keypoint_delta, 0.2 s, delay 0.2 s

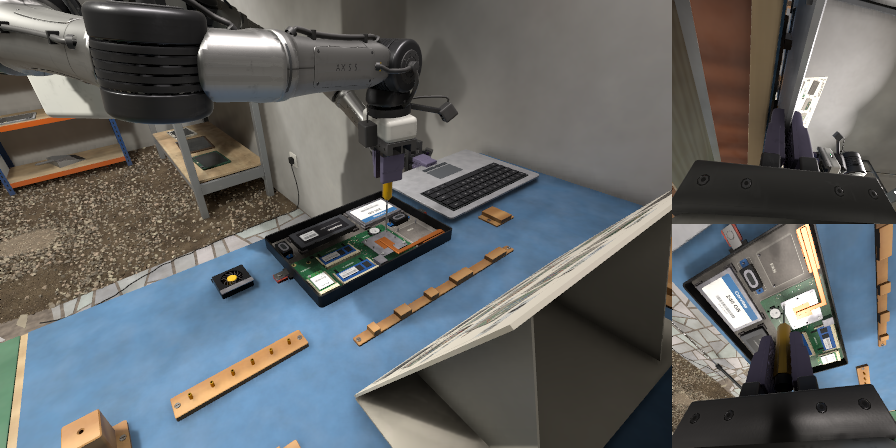R 74 265 574, 0 100 0, 34 0 -94, 16. L 219 394 877, 55 0 -83, 0 -100 0, 5. Base. Camera 406, -4 54 84, 100 7 0

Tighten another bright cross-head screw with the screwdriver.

R499503498525500482476500518 L500501500500503500500494500 B500500500
